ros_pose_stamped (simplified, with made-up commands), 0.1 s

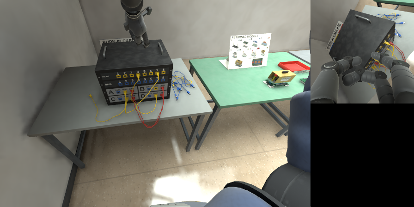R 843 -102 1301, 61 -10 -78, -74 -42 -53, 0, tips 0 -13 168, 15 35 178, -15 -25 119. Base. Head -14 46. Camera 134 -23 1571, 67 -16 -72, -24 -97 0
pose: {position: {x: 0.8429, y: -0.1025, z: 1.3015}, orientation: {x: -0.786, y: 0.522, z: -0.300, w: 0.136}}
gripper: {position: 0.0000}
thumb: {thumb_x: 0.0000, thumb_y: -0.0132, thumb_z: 0.1685}
index: {index_x: 0.0152, index_y: 0.0347, index_z: 0.1779}
middle: {middle_x: -0.0152, middle_y: -0.0251, middle_z: 0.1187}
base: {forward: 0.0000, left: 0.0000, turn_left: 0.000}
head: {pan: -0.239, tilt: 0.806}

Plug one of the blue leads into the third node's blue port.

pose: {position: {x: 0.8435, y: -0.1032, z: 1.3011}, orientation: {x: -0.787, y: 0.522, z: -0.300, w: 0.136}}
thumb: {thumb_x: 0.0000, thumb_y: -0.0127, thumb_z: 0.1683}
index: {index_x: 0.0152, index_y: 0.0348, index_z: 0.1779}
middle: {middle_x: -0.0152, middle_y: -0.0252, middle_z: 0.1187}
base: {forward: 0.0255, left: -0.0490, turn_left: 0.020}
head: {pan: -0.238, tilt: 0.806}
